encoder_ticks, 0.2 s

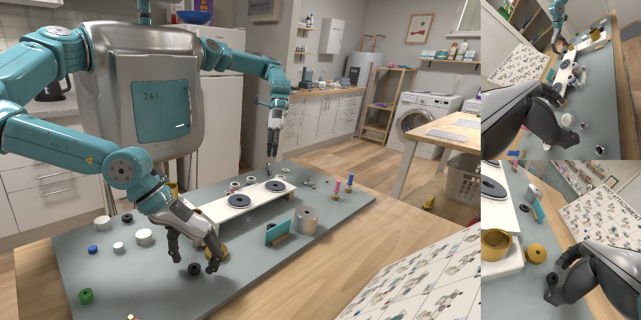R joints 72 45 -90 87 61 -37 22, 564 -205 47, 3 1 -100, 87 50 3, 56, tips 15 11 124, 24 81 125, 6 82 125. L joints 52 79 -64 127 76 -44 -4, 384 257 122, 1 -1 -100, -64 77 -2, 66, tips 15 -6 125, 24 -87 126, 6 -87 126. Torso joints 372. Base. Camera 898 -439 436, -63 67 -39, 71 70 5
2871,2564,1029,3033,2742,1630,2293,56,15,11,124,24,81,125,6,82,125,2643,2945,1314,3489,2918,1550,2000,66,15,-6,125,24,-87,126,6,-87,126,372,0,0,2048

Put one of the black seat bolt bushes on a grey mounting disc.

2863,2560,1028,3024,2739,1638,2291,40,15,18,124,24,76,125,6,76,125,2643,2945,1314,3489,2918,1550,2000,66,16,-6,125,24,-87,126,6,-88,126,372,0,0,2048
